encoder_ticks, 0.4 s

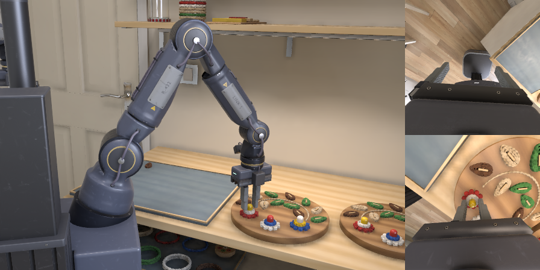R joints 93 12 6 112 -3 37 -100, 74 -565 56, 0 0 -100, 25 -97 0, 26. L joints -31 20 -7 88 -16 81 28, 431 111 291, 0 0 -100, 0 -100 0, 110. Torso joints 492. Base. Camera -940 -178 582, 93 -22 -28, -23 -97 2
3105,2183,2114,3320,2012,2464,914,26,1700,2271,1972,3051,1864,2972,2365,110,492,0,0,2048

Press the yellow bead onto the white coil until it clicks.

3106,2159,2114,3315,2018,2492,909,32,1700,2271,1972,3051,1864,2972,2365,110,492,0,0,2048
